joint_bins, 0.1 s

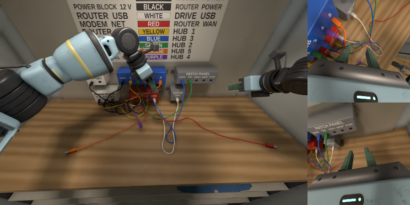R joints 148 70 -118 116 65 -51 52, 586 -350 223, 77 8 -64, 9 -100 -1, 34. L joints 120 17 -78 74 97 -79 -11, 601 3 215, 15 -42 -90, -93 -36 1, 45. Torso joints 427. Base. Head 0 40. Camera 188 0 475, 76 0 -64, 0 -100 0

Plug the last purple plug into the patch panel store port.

128 128 128 128 128 128 128 78 126 128 131 123 135 120 100 104 128 128 128 128 128 128
